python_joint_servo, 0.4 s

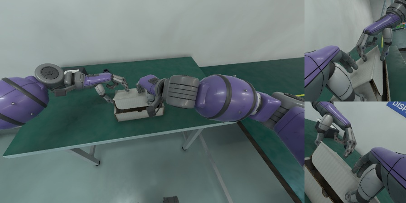R joints 85 43 -68 133 22 -72 59, 488 -31 117, 29 13 -95, 86 39 32, 43, tips 15 17 124, 23 77 125, 6 75 125, -10 41 62. L joints 84 49 -58 94 118 -51 -37, 517 76 113, -14 -50 -85, -47 79 -39, 61, tips 15 -8 124, 24 -84 125, 6 -84 125, -10 -40 66. Torso joints 383. Base. Camera 176 -12 457, 63 -10 -77, -16 -99 0
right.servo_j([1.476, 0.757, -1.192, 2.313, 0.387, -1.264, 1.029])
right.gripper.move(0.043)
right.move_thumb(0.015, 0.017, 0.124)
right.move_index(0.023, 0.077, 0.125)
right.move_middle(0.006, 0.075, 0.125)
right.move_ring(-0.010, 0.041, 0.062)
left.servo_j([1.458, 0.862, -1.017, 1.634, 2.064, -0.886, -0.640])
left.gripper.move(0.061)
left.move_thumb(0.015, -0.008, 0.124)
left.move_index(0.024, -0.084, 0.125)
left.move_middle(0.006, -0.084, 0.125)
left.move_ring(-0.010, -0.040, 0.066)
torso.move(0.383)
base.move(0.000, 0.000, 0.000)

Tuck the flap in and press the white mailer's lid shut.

right.servo_j([1.470, 0.760, -1.194, 2.305, 0.381, -1.252, 1.026])
right.gripper.move(0.030)
right.move_thumb(0.015, 0.021, 0.124)
right.move_index(0.024, 0.073, 0.125)
right.move_middle(0.006, 0.076, 0.125)
right.move_ring(-0.010, 0.042, 0.060)
left.servo_j([1.459, 0.860, -1.018, 1.633, 2.063, -0.885, -0.638])
left.gripper.move(0.046)
left.move_thumb(0.017, -0.014, 0.124)
